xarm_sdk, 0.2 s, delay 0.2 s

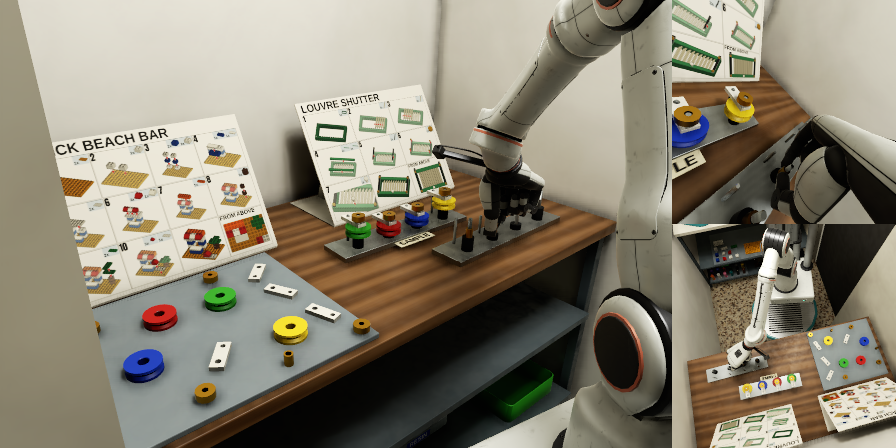R 596 -290 851, 3 -5 -100, 52 -86 5, 0, tips 24 51 154, 26 81 157, 9 63 89, -14 60 80, -31 59 73. Base. Camera -155 471 1330, 81 -41 -41, -45 -89 -1
arm.set_servo_cartesian([596.4, -290.3, 851.1, 177.0, 0.0, 31.1])
arm.set_gripper_position(0)
arm.move_thumb(24.5, 51.0, 153.9)
arm.move_index(25.7, 80.6, 156.6)
arm.move_middle(9.0, 63.5, 89.4)
arm.move_ring(-14.5, 60.0, 79.6)
arm.move_little(-31.1, 59.5, 72.7)
base.move(0.0, 0.0, 0.0)

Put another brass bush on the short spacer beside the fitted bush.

arm.set_servo_cartesian([597.2, -290.4, 846.0, 176.9, -0.1, 31.1])
arm.move_thumb(24.7, 55.7, 152.4)
arm.move_index(26.3, 74.9, 153.8)
arm.move_middle(9.0, 63.6, 89.4)
arm.move_ring(-14.8, 60.4, 79.1)
arm.move_little(-30.4, 58.9, 73.3)
base.move(-0.1, -0.2, 0.0)
